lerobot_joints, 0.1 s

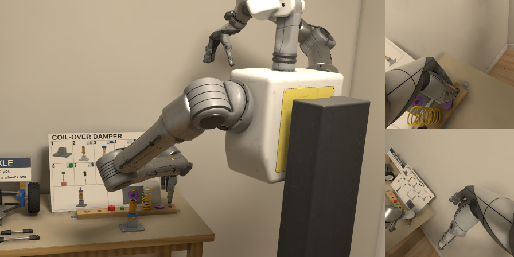R joints 94 74 -47 111 -94 98 -122, 525 -204 583, 0 0 -100, 100 0 0, 104, tips 9 -10 133, 25 112 135, 7 113 135, -11 113 131. L joints 48 21 -72 91 27 -55 43, 607 -83 56, 0 0 -100, -74 68 0, 6, tips 16 -34 134, 17 -66 136, 7 -47 81, -11 -44 71. Torso joints 831. Base. Camera -839 1092 734, 74 -64 -21, -65 -76 6
{"right_j1.pos": 93.7, "right_j2.pos": 73.5, "right_j3.pos": -47.3, "right_j4.pos": 110.5, "right_j5.pos": -93.8, "right_j6.pos": 98.1, "right_j7.pos": -122.2, "right_grip.pos": 100, "right_thumb_x.pos": 8.8, "right_thumb_y.pos": -10.0, "right_thumb_z.pos": 133.1, "right_index_x.pos": 24.9, "right_index_y.pos": 112.3, "right_index_z.pos": 134.9, "right_middle_x.pos": 6.5, "right_middle_y.pos": 112.7, "right_middle_z.pos": 135.3, "right_ring_x.pos": -11.4, "right_ring_y.pos": 113.1, "right_ring_z.pos": 131.3, "left_j1.pos": 47.8, "left_j2.pos": 20.8, "left_j3.pos": -72.4, "left_j4.pos": 91.4, "left_j5.pos": 26.9, "left_j6.pos": -55.1, "left_j7.pos": 42.9, "left_grip.pos": 6, "left_thumb_x.pos": 15.9, "left_thumb_y.pos": -34.4, "left_thumb_z.pos": 134.4, "left_index_x.pos": 16.6, "left_index_y.pos": -65.8, "left_index_z.pos": 136.0, "left_middle_x.pos": 6.8, "left_middle_y.pos": -46.9, "left_middle_z.pos": 80.5, "left_ring_x.pos": -10.8, "left_ring_y.pos": -43.5, "left_ring_z.pos": 71.4, "t1.pos": 830.7, "forward.pos": 0.0, "left.pos": 0.0, "turn_left.pos": 0.0}

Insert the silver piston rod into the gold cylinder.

{"right_j1.pos": 93.7, "right_j2.pos": 73.5, "right_j3.pos": -47.3, "right_j4.pos": 110.5, "right_j5.pos": -93.8, "right_j6.pos": 98.1, "right_j7.pos": -122.2, "right_grip.pos": 100, "right_thumb_x.pos": 8.8, "right_thumb_y.pos": -9.9, "right_thumb_z.pos": 133.1, "right_index_x.pos": 24.9, "right_index_y.pos": 112.2, "right_index_z.pos": 134.9, "right_middle_x.pos": 6.5, "right_middle_y.pos": 112.7, "right_middle_z.pos": 135.4, "right_ring_x.pos": -11.4, "right_ring_y.pos": 113.0, "right_ring_z.pos": 131.4, "left_j1.pos": 47.8, "left_j2.pos": 20.8, "left_j3.pos": -72.4, "left_j4.pos": 91.4, "left_j5.pos": 26.8, "left_j6.pos": -55.1, "left_j7.pos": 42.9, "left_grip.pos": 0, "left_thumb_x.pos": 16.9, "left_thumb_y.pos": -39.4, "left_thumb_z.pos": 134.4, "left_index_x.pos": 17.6, "left_index_y.pos": -58.8, "left_index_z.pos": 135.9, "left_middle_x.pos": 6.0, "left_middle_y.pos": -47.3, "left_middle_z.pos": 80.0, "left_ring_x.pos": -10.5, "left_ring_y.pos": -43.5, "left_ring_z.pos": 71.9, "t1.pos": 830.7, "forward.pos": 0.2, "left.pos": 0.0, "turn_left.pos": 0.0}
